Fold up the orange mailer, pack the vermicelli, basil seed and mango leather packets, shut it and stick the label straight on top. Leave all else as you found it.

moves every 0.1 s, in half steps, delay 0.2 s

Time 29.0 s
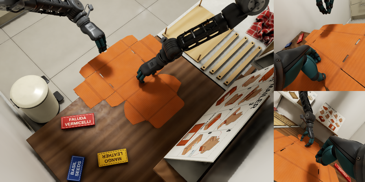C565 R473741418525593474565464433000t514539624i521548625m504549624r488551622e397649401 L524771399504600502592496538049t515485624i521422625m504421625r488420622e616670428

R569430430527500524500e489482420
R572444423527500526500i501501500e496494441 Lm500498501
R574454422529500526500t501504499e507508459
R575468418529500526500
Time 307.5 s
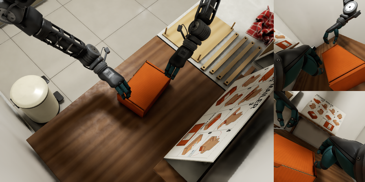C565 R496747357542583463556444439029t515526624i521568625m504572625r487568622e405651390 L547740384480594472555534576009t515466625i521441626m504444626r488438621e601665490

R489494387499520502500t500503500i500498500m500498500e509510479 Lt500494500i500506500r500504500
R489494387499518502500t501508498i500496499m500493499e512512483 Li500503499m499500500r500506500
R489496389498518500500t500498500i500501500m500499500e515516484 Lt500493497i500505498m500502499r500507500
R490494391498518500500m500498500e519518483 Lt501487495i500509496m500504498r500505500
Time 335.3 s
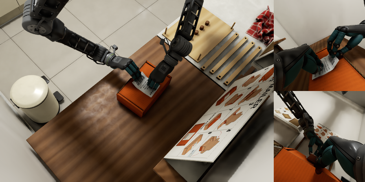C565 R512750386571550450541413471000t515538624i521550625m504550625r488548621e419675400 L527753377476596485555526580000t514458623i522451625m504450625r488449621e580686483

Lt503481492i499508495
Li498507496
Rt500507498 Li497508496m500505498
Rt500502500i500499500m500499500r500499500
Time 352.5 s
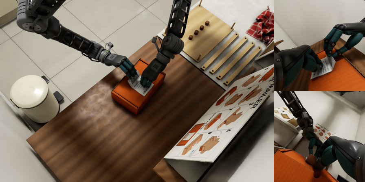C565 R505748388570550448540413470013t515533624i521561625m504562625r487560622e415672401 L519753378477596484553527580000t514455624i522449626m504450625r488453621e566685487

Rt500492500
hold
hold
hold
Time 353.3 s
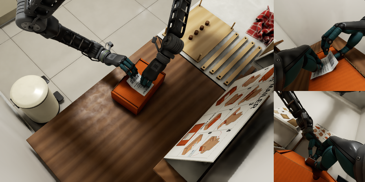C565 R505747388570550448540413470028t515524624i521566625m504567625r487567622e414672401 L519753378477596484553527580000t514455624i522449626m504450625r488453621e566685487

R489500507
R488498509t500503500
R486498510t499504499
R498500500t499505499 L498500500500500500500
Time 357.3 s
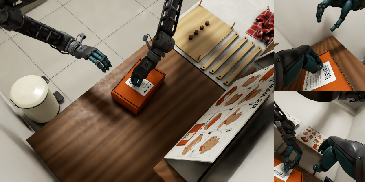C565 R476725381570550448540413470050t515515624i521579625m504580625r487580622e394647387 L509754379477596485554526580000t514455623i522449626m504450625r488449621e559685486

Lt501499500i500503500m500500501
R500500500 L503500505t501497499i499504499m500500501
L501476504t502492497i499507497m500501500
L510470514t502490497i498508497m501503499
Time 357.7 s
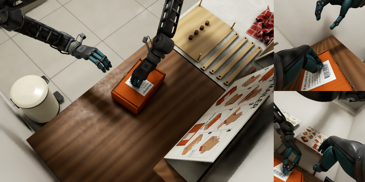C565 R476725381570550448540413470050t515515624i521579625m504580625r487580622e394647387 L509754379477596484554526580000t514455623i522448626m504450625r488449621e559685486

L521480528e522490532
L525504533
L513520519t502493497i499508497m500503498
L501528504t502494498i499507498m500503499
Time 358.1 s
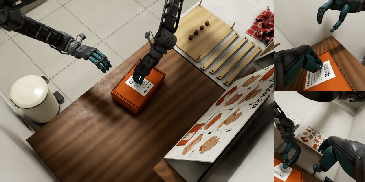C565 R476725381570550448540413470050t515515624i521579625m504580625r487580622e394647387 L513751384477596485554525580000t514454623i521448626m504449625r488449621e561683491

L498530499
L502522500t502493498i499508497m500503499
Lt501500500i500503499m500499501
Lt501497498i500505498m500500501
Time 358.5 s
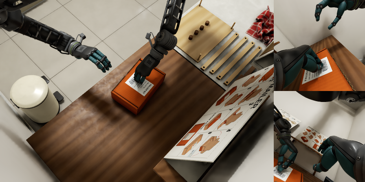C565 R476725381570550448540413470050t515515624i521579625m504580625r487580622e394646387 L512754384476596484554527580000t514455624i521448626m504451624r488449621e563683490

Lt502493497i499508497m500501500
Lt502490497i499509497m500502500
Lt502490497i499508497
hold
L503502503t502493498i499507497
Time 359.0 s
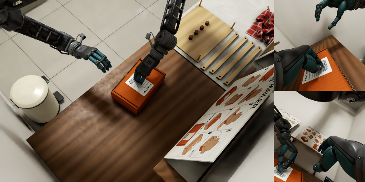C565 R476725381570550448540413470050t515515624i521579625m504580625r487580622e394647387 L512754384476596484554527580000t514455623i521448626m504451624r488449621e563683490

L503478503t502492497i499508497e496494509
L511470512
L524480523t502494498i499507498m500502499
L527504526
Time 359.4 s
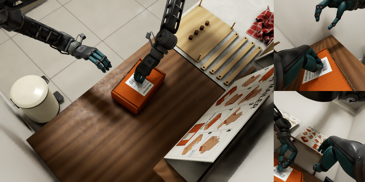C565 R476725381570550448540413470050t515515624i521579625m504580625r487580622e394646387 L512751385477596485554526580000t514454623i522448626m504450625r488449621e562682492

L516520515t502495499i499507498
L505528503t502497499i499505498
L500528500
L500522502t502497499m500501499
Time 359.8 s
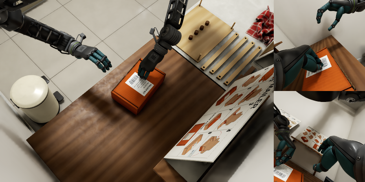C565 R476725381570550448540413470050t515515624i521579625m504580625r487580622e394646387 L516753388477596485554526580000t514455624i521449626m504450625r488449621e566682494

Lt502494498i499506498m501504500r500504500
L500502502e508502498
L500478502e500498508
L479472515t502497499i500502499m500500499r500497500
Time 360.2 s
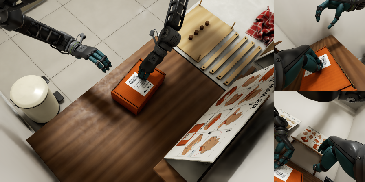C565 R476725381570550448540413470050t515515624i521579625m504580625r487580622e394647387 L516753388477596484554526580000t514457624i521450626m504451625r487452622e567682494

L449482535t502498500m500499499
L445506538t502497499
L472520521t502494498i500503499m500501499
L497528503t502495498
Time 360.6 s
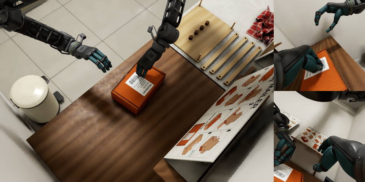C565 R476725381570550448540413470050t515515624i521579625m504580625r487580622e394646387 L510750393477596485554525580000t514458624i521450625m504450625r487450622e561679499

L502528500t502494498
L500522500t502495499
L500518502i499503499
L500502502t502494498i499504498e508502498
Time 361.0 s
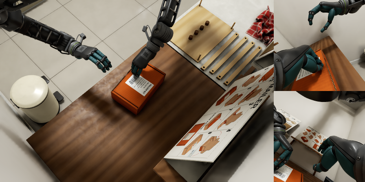C565 R476725381570550448540413470050t515515624i521579625m504580625r487580622e394646387 L508754394477596484554526580000t514456624i522450626m504450624r487449622e561679497

L500478500
L491470488
L478480470t502495499i499503499
L475502467
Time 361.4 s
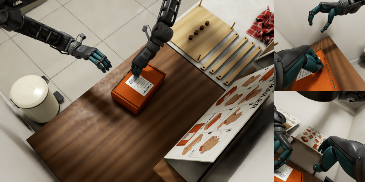C565 R476725381570550448540413470050t515515624i521579625m504580625r487580622e394647387 L508751394477596485554526580000t513457624i521450625m504450625r487449622e560679498

L487518481t502494498
L500528498t502493498
L503530503t502494498
L500522500t502493498i500504498m500502499e516508490
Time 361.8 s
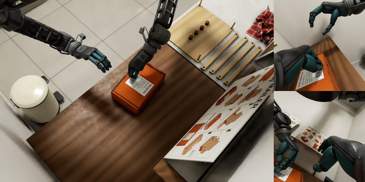C565 R476725381570550448540413470050t515515624i521579625m504580625r487580622e394646387 L505753389477596485554525580000t513457624i521450626m504450625r487449622e557681494

Lt502495499e515508492
L500502500t502495498
L500478502m500501500
L491470490500502500500t502497499i499503499
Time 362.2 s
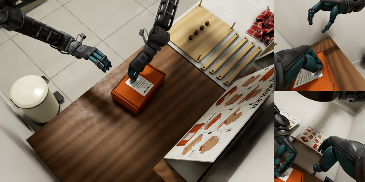C565 R476725381570550448540413470050t515515624i521579625m504580625r487580622e394647387 L505754389477596485554526580000t514456624i522450626m504450624r487449622e558681493

L478480470
L477502466t502494499
L487518481t502492498i500503499
L500528498t502493498
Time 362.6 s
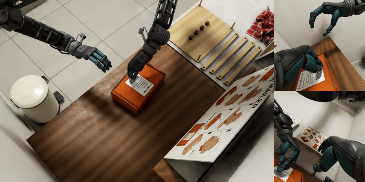C565 R476725381570550448540413470050t515515624i521579625m504580625r487580622e394647387 L502750386477596485555526580000t513457624i521450625m504450625r487449622e553681491

L500530502t502495499i500503499
L500522500t502497499i499502499
Lm500501500
hold
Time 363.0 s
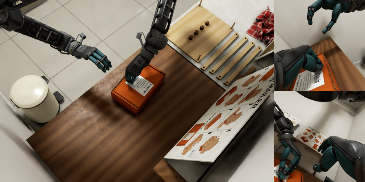C565 R476725381570550448540413470050t515515624i521579625m504580625r487580622e394646387 L501754384476596485554526580000t514456624i522449626m504450625r487449622e554682489

L500518502t502495498i499504498
Lt502494498
hold
Lt502493498m500502500
L503492505t502497499i500499500m500498500r500497501e506498507
L507452513t502511501i501488501m500486502r500490501e498486527
L520420530t502525501i501475501m499476501r500479501e503472553
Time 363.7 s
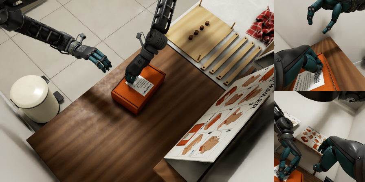C565 R476725381570550448540413470050t515515624i521579625m504580625r487580622e394647387 L501754384476596485554526580000t513456624i521450626m504450625r487449622e554682490

L538420556t502529501i501474500m500474500r500476500e522460573
L555434575t500520500i500481499m501484499r500485499e543454582
L561438580t500509499m501492499r500490499e555448583
L559438580e561442580
